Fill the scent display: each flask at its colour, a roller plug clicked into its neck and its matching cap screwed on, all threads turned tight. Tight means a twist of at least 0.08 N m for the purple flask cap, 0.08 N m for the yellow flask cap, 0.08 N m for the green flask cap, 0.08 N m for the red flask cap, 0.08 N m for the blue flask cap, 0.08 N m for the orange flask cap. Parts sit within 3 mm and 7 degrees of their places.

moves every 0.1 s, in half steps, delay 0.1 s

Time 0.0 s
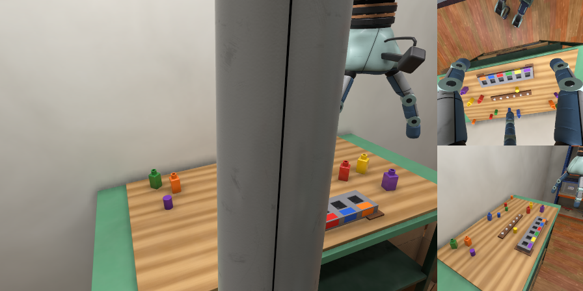C524 R558539356499600499408500538142t500418647i571541647m429541647e567465270

hold
R500492500
R501476502e500480500
R501460502e498460499
R501454504502500501500e498448499
R501466504500500500500e498452499
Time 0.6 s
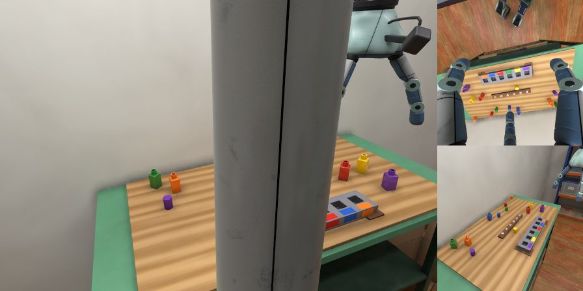C524 R558531356499600500408499538142t500418647i571541647m429541647e566459270

R501480498e498464501
R499496496498500499500
hold
R497502495
hold
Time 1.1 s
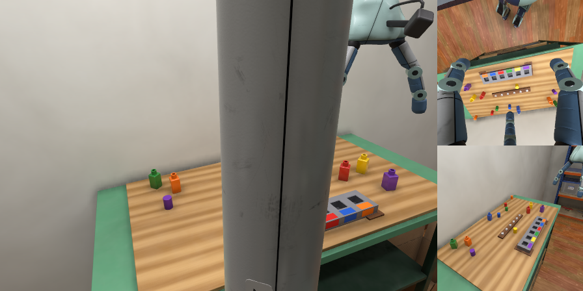C524 R558529355500600499408500538142t500418647i571541647m429541647e566454271

hold
B500501501
B502503508
B503507519
B505512532
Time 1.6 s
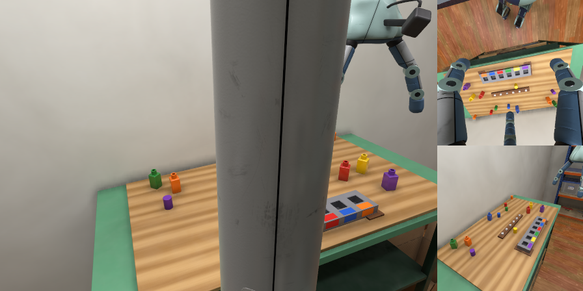C524 R555529356500600499407500536142t500418647i571541647m429541647e565454272

B506517544
B508521553
B509525561
B509528568
B510529573
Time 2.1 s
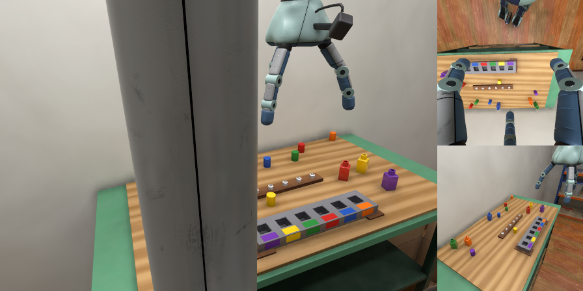C524 R527529361500600499401500516142t500418647i571541647m429541647e555454280

B510530576
B510531578
B510530576
B510528573
B509527569
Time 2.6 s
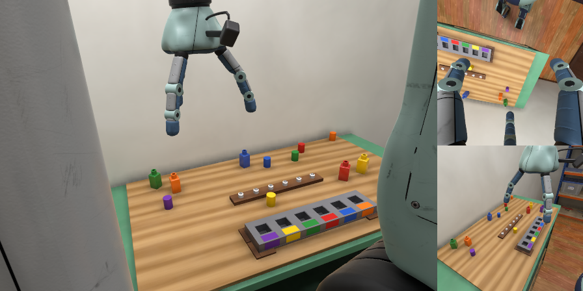C524 R489529357500600499401500487142t500418647i571541647m429541647e539454287

B508524561
B507521553
B506517543
B505512531
B503507519
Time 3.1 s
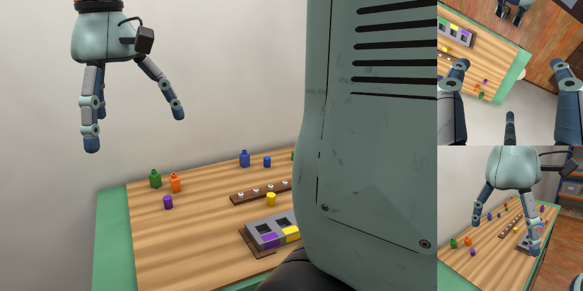C524 R465529348501600500405500469142t500418647i571541647m429541647e527454289

B501503508
hold
hold
hold
hold
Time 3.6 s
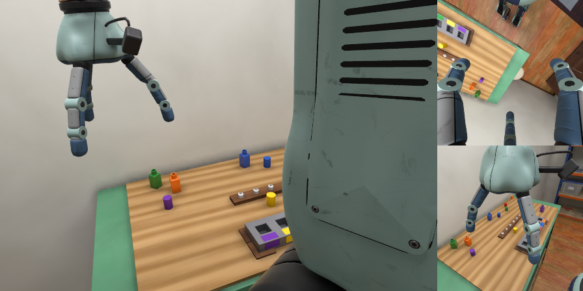C524 R464529348500600499405500467142t500418647i571541647m429541647e527454289

hold
hold
R497508518500496500500t500512500i490494500m510494500
R492518539502494501500
R488530561502490501500t500511500i491495500m509495500
R485536577502486501500t500507499i491495499m509495499
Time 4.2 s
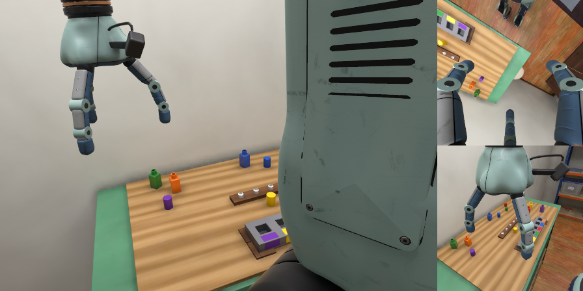C524 R463531353500600500407500464126t500429647i562535647m438535647e522455294

R485540583502486501500t500506500i491495500m509495500
R485540583504486501500t500505500i491495500m509495500
R485538583504484501500t500506500i490494500m510494500
R485538583504484501500t500507500i490494500m510494500
R483540583504486501500t500508500i490494500m510494500
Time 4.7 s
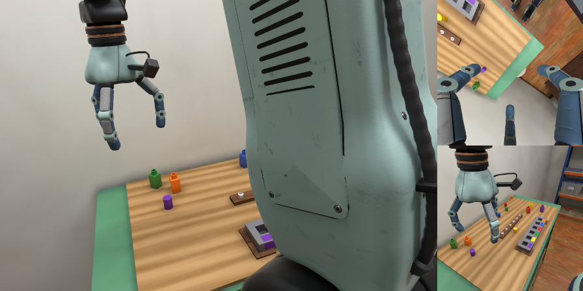C524 R459542376499600501413500451100t500438647i549528647m451528647e510459310

R483540583504486501500t500508500i490494500m510494500
R485540583504486501500t500508500i490494500m510494500
R485540583504486501500t500508500i489494500m511494500
R483538583504486501500t500508500i495498500m505498500
R483538583504486499500t500511500i495497500m505497500
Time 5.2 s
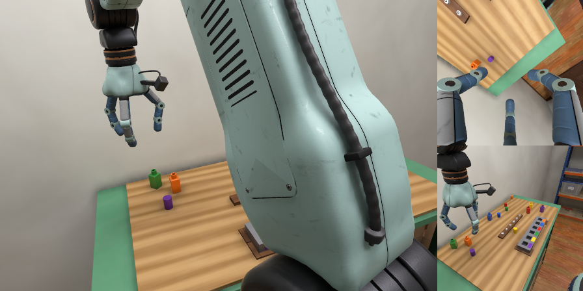C524 R455553398498600503420500440069t500451647i534520647m466520647e500468328

R485540583504486499500t500512500
R483540583504484501500t500504499i492495498m508495498
R483540583504486501500t500520494i473484488m527485488
R485540583504486501500t500507498i492495497m508495497
R486538581504486501500t500521494i481489491m519489491
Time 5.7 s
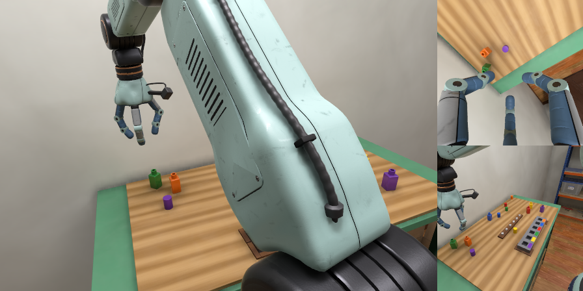C524 R451564421498600505429502430032t500469644i517510642m483510642e493485346

R486540581504486501500t500493503i515509506m485509506
R484548579504486499500
R484556573506486500500i517510506m483510506
R488566561506486502500
R491574550504486501500
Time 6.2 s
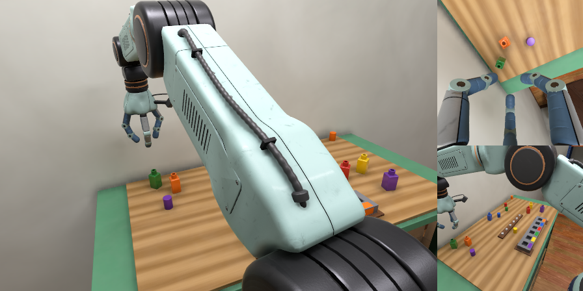C524 R447577442497600507439504421051t500466646i528516646m472517646e488509362

R495582538504486499500
R494586525504486499500
R496572513504488501500
R498554506502490501500
R499526502
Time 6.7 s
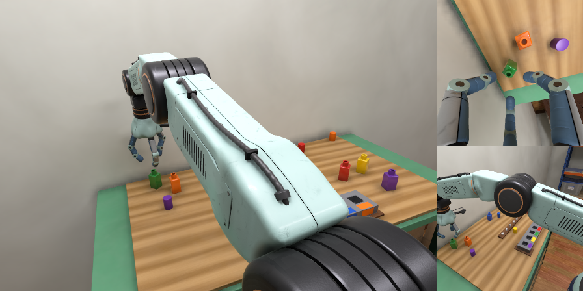C524 R445597450495599509449505414054t500465646i530517646m470517646e486524367

R500508500
hold
hold
R498528506504502501500t500505500i496498500m504498500
R498554512504504501500
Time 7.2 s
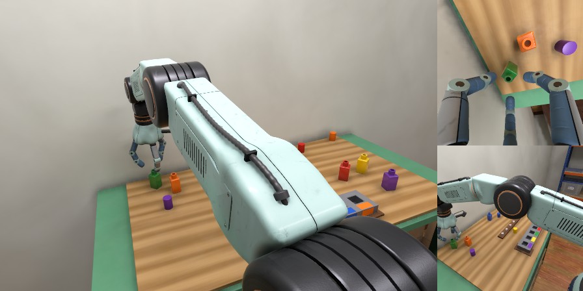C524 R445600450495599510450506413054t500465646i530517646m470517646e486524367

R500556508501504502500t500505500i496498500m504497500
R499542504t500505500i496498500m504497500
R500524500502500501500t500505500i496498500m504497500
R500510500t500505500i496498500m504498500
Rt500505500i496498500m504498500
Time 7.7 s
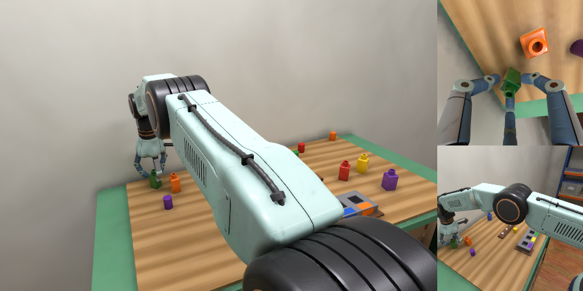C524 R445611451495599511449507415039t500474646i524514646m476514646e486529368

R500502500t500505500i496497500m504498500
Rt500505500i496497500m502499500
Rt500505500i501500500m500501500
Rt500502499i496498498m505498498
Rt500508496i488494494m513493494
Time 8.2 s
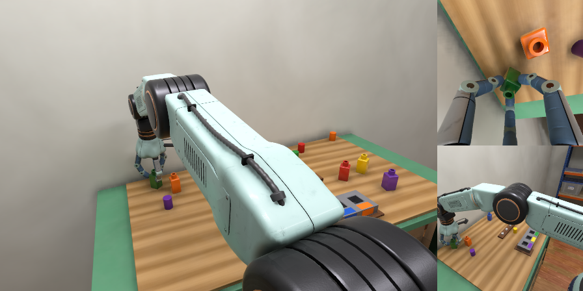C524 R445611451495599512449507415032t500480647i522512647m478513647e486530368

Rt500512494i480489490m520488490
Rt500514493i478489489m521488489
hold
Ri480491490
R500496500
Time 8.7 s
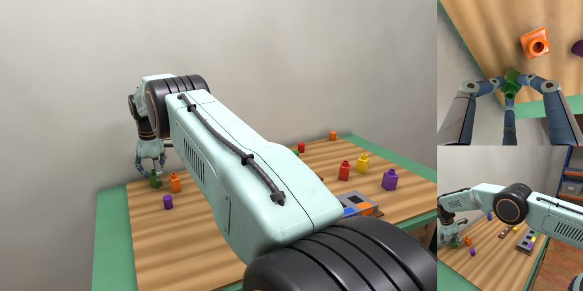C524 R445612451495599511449507415027t500481645i520510646m479511646e486530368

R500476500500506500500
R505450497500516500500
R517424491500530500500
R535412481500544500500
R560426468500550500500i479492490m521491489
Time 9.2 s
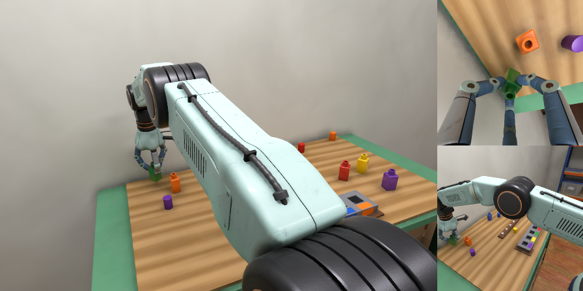C524 R448599450496599512435507424027t500482645i520510646m479511646e488516365

R580450457500550500500
R592476453498550499500
R596490452498550499500
R597498450498550499500
R595500449498550499500
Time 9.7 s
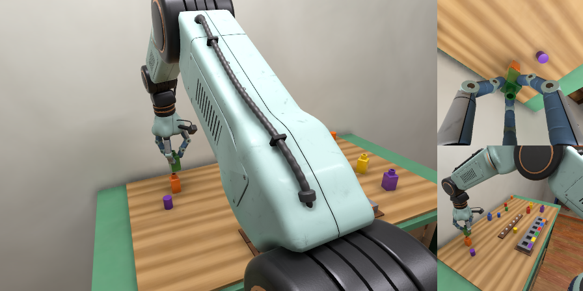C524 R471590438502599513407507463027t500482645i520511646m479511646e499491355

R597500450500550500500
R599500451500550500500
R597500450498550499500
R594500451498550499500
R597498450498550499500
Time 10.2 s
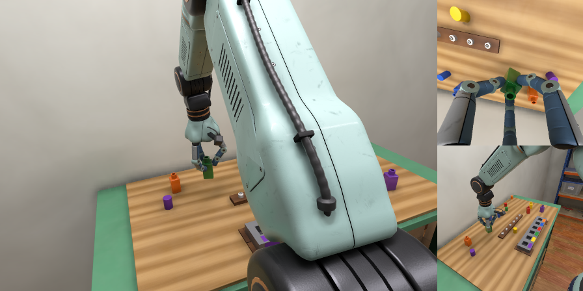C524 R497590424508599510401507510027t500482645i520511646m479511646e511479347

R597498450498550499500i479493489m522491489
R596500452498550499500
R597500450498550499500
R597500450499550498500
R599500451501550498500
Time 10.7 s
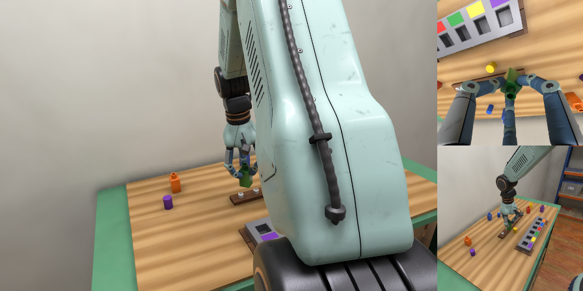C524 R524590410511599505416506554027t500482645i520511646m479511646e521472340

R597502450500550500500
R597504450498550499500
R593520455498550499500
R583538460501548498500
R552550472499538498500t500511495i478493490m523492489
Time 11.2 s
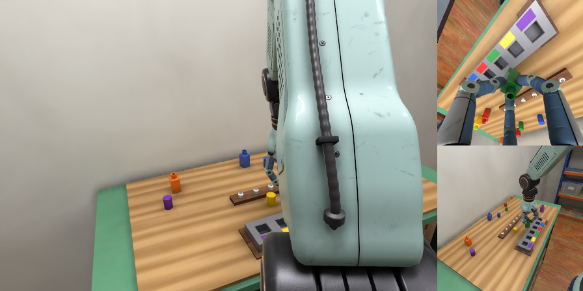C524 R550594397512599499451507587027t500482645i520511646m479511646e532470338

R522550488498526499500
R505532497500514500500
hold
hold
hold
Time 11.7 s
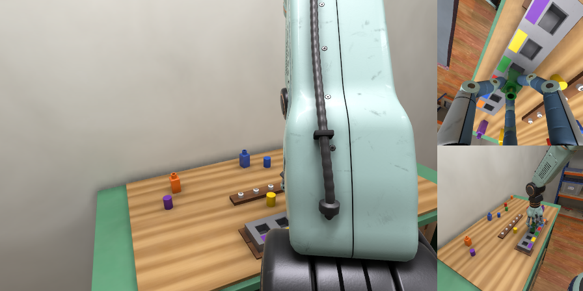C524 R555602394512599497466507594027t500483645i520511646m480512646e534473342

R500500500500502500500
R496502499504506501500
R492504498508510502500i477493489
R493504496507512504500
R495506496
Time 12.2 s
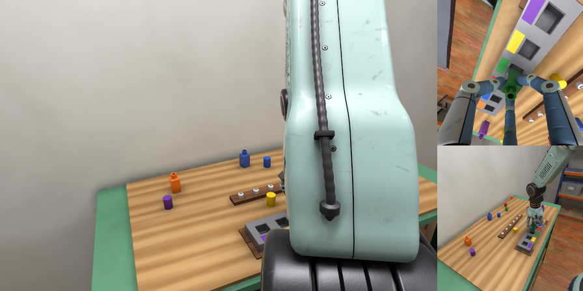C524 R553603394511599500471503596027t500483645i520511646m480512646e534473341

R498510499
R499510502
R500510500
R500510500
R500510500t500509496i477493488m523492489
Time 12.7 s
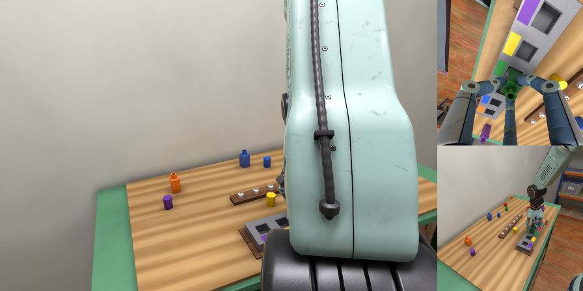C524 R553605394510600500473502596027t500483645i520512646m480512646e534474342

R500512500
R501512498
R501510498
R500510500
R500512500
